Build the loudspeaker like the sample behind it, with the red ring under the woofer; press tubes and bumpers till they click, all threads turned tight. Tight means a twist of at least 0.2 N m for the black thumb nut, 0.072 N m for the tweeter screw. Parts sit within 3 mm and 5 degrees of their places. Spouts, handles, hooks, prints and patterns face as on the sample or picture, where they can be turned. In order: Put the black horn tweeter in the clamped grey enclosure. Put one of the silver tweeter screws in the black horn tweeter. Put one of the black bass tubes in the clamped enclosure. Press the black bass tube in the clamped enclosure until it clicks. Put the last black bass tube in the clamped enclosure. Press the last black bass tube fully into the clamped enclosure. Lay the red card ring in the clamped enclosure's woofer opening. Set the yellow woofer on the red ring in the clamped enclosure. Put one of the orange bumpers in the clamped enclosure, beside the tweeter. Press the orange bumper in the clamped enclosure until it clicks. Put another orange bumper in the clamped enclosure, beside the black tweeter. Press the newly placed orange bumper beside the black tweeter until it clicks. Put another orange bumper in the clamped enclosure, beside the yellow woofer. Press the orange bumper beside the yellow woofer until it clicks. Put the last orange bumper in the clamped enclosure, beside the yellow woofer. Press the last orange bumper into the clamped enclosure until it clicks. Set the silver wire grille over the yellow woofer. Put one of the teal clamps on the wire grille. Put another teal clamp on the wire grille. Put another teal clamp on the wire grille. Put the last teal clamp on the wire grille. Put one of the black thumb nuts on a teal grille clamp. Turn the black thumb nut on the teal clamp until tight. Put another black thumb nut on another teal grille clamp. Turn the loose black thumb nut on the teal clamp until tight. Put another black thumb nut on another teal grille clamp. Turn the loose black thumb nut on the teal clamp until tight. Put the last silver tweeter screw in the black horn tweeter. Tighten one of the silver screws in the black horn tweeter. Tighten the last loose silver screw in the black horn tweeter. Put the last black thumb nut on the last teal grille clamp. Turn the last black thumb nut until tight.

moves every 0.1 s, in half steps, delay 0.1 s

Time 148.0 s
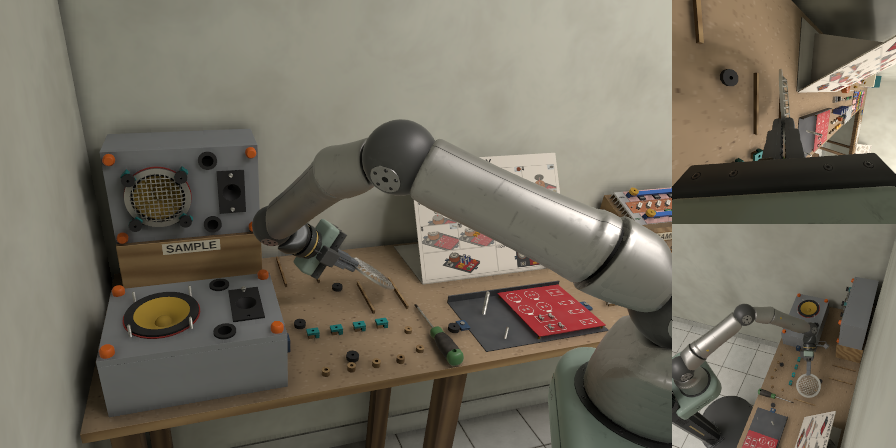C527 R516638485568561541552421532003e527546407

R464444470494468511500
R457446463494466511500
R449448457497466511500e531430460
R444450451498466510500
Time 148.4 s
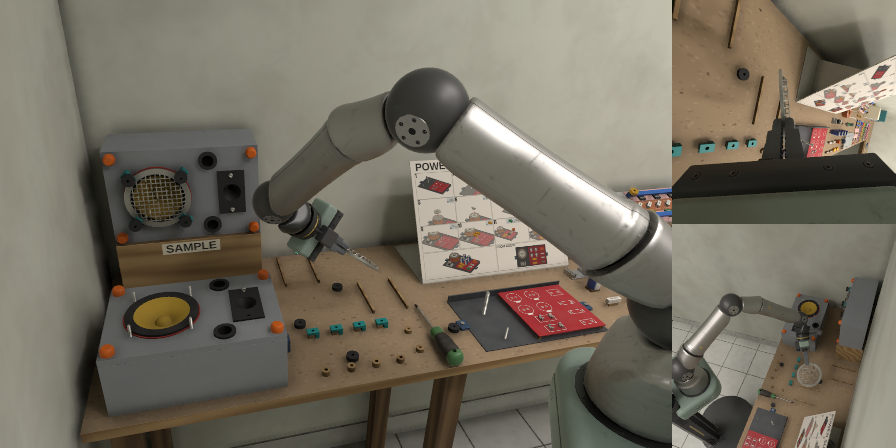C527 R508627479552568552549426547003e531533400

R438454445500466508500
R433458442503466506500
R428462441505466506500
R426466438505466506500
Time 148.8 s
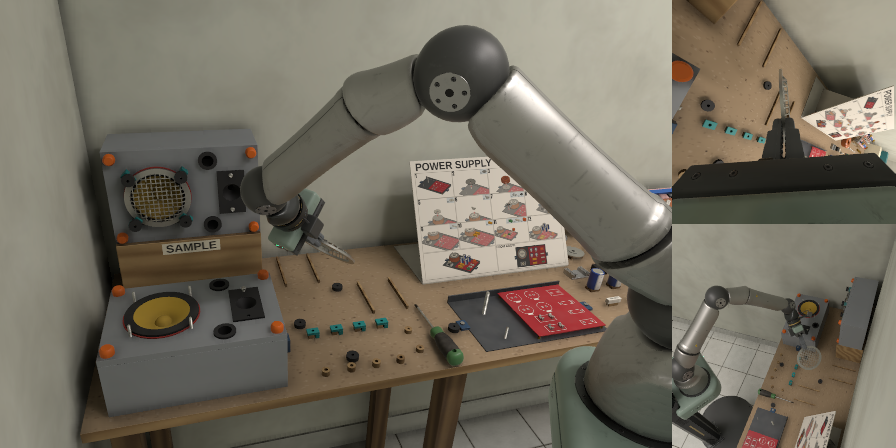C527 R492615466529570565538429560003e537520387

R425468434508466506500
R422474434511466503500
R422480434513466502500
R423484435514466503500
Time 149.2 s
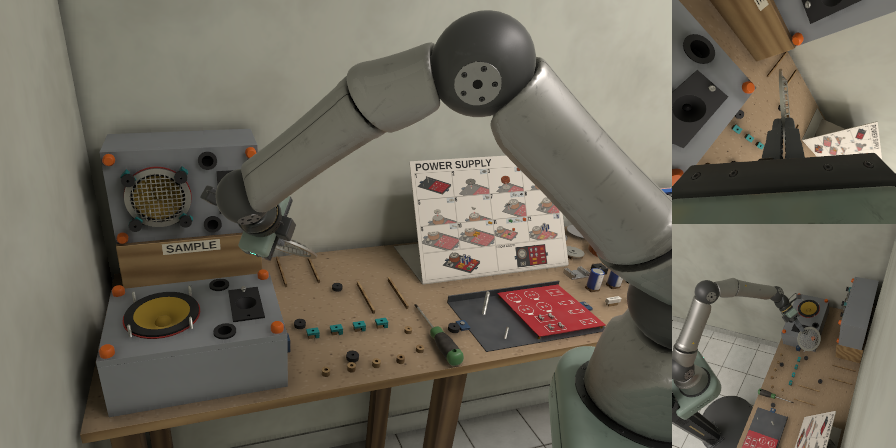C527 R475609451508566575524426563003e538518376

R424488436515468502500
R427492437518468502500
R430498440520470501500
R433504442521470499500
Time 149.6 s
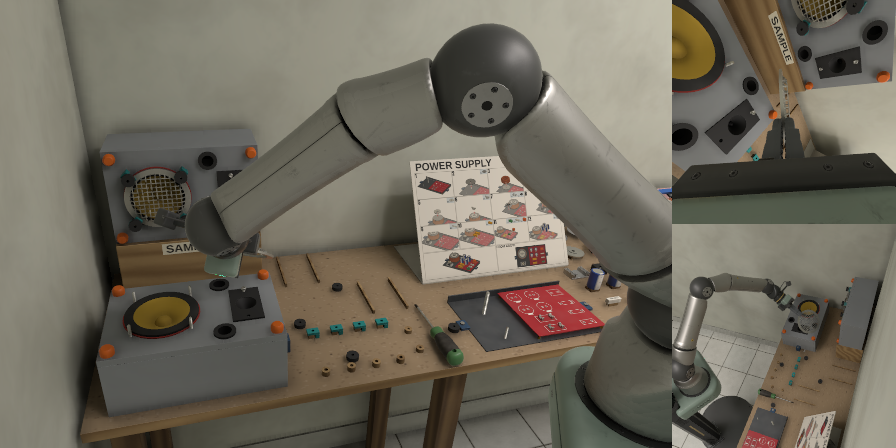C527 R460607438490558581511420558003e536521368

R435510448524472499500
R442516450526474498500
R451522456526474498500
R456526462527476500500
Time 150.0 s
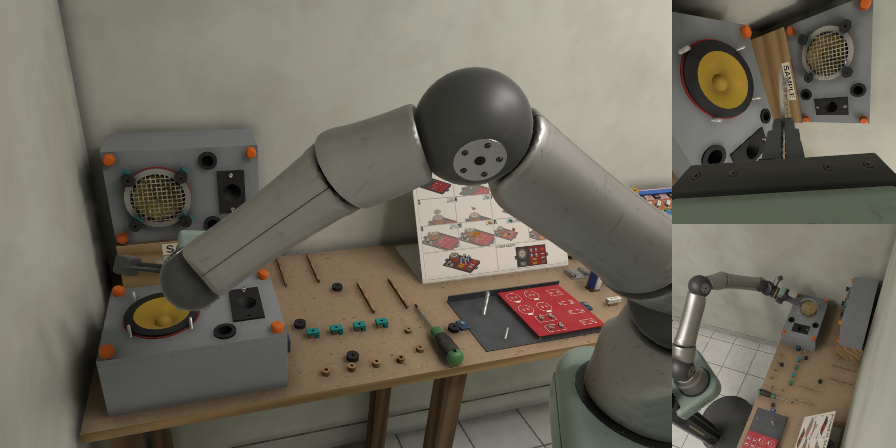C527 R444610425470541586497409542003e531532354

R464532470528480498500
R471538475526482498500
R482540484518486499500e482552475
R490538490513492499500
